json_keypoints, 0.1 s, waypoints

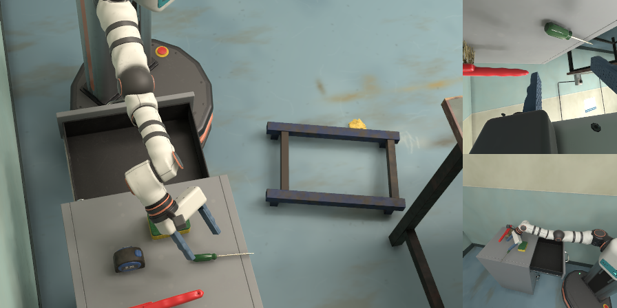R 651 -512 218, 78 -7 -62, -2 99 -14, 81. Camera 1008 -1023 1834, -25 42 -87, 75 65 10
{"arm": {"points": [557.5, -503.8, 292.4, 652.0, -562.5, 224.7, 650.3, -462.4, 210.9]}}

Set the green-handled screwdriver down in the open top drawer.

{"arm": {"points": [557.8, -504.1, 276.7, 652.2, -562.5, 208.7, 650.1, -462.5, 194.9]}}
